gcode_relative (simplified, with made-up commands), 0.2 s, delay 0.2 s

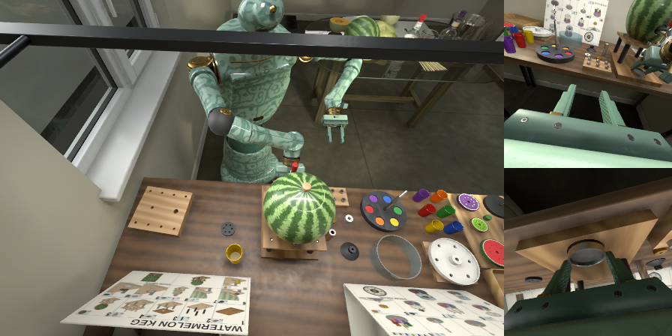R 609 -71 48, 53 -27 -81, 44 90 -1, 64. L 479 247 96, 87 -39 -32, -42 -91 -2, 44. Base. Camera 958 -394 877, -51 23 -83, 40 92 1

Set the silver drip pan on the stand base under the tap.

T1 G91 G1 X0.0 Y-0.8 Z-1.6 A0.0 B0.0 C0.0 S58.4
